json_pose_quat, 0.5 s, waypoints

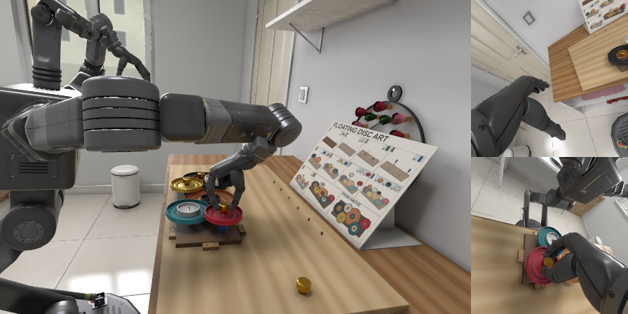R 400 -403 101, 0 -1 -100, -72 69 -1, 18, tips 15 30 124, 24 62 126, 6 63 125, -10 43 56, -22 42 51. L 280 249 348, 0 0 -100, -100 0 0, 96, tips 15 12 123, 21 -106 124, 4 -106 125, -13 -107 122, -28 -104 102. Base. Camera 158 -883 372, 46 84 -27, 89 -46 7
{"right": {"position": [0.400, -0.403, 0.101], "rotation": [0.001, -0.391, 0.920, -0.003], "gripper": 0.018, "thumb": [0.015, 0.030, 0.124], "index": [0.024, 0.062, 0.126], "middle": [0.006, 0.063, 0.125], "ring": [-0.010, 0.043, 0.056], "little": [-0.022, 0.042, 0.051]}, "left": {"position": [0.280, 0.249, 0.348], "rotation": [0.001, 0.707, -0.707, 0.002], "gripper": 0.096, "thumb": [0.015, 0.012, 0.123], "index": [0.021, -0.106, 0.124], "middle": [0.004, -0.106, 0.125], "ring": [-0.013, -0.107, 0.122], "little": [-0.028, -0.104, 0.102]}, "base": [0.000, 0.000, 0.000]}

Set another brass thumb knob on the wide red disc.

{"right": {"position": [0.399, -0.403, 0.101], "rotation": [0.000, 0.160, 0.987, -0.004], "gripper": 0.003, "thumb": [0.018, 0.050, 0.118], "index": [0.022, 0.052, 0.122], "middle": [0.006, 0.054, 0.121], "little": [-0.021, 0.042, 0.051]}, "left": {"position": [0.280, 0.248, 0.348], "rotation": [0.000, 0.707, -0.707, 0.002]}}
